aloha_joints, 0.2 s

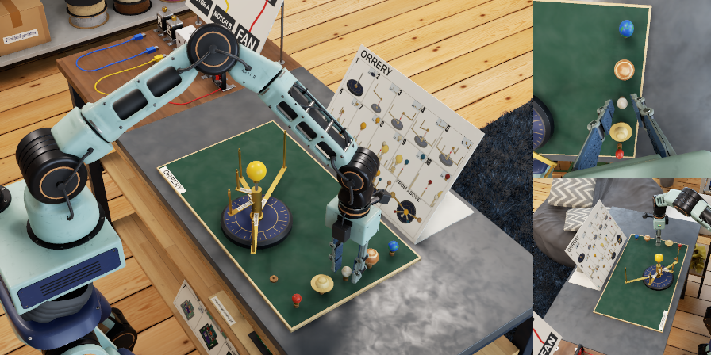R joints 5 59 -39 86 44 51 103, 518 -286 49, 0 0 -100, 31 -95 0, 39. Torso joints 410. Base. Camera -186 -1033 1242, 41 61 -68, 84 -55 1
[0.089, 1.027, -0.684, 1.499, 0.759, 0.894, 1.798, 0.28, 0.410, 0.000, 0.000, 0.000]

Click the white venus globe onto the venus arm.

[0.090, 1.031, -0.681, 1.500, 0.763, 0.887, 1.796, 0.28, 0.410, 0.000, 0.000, 0.000]
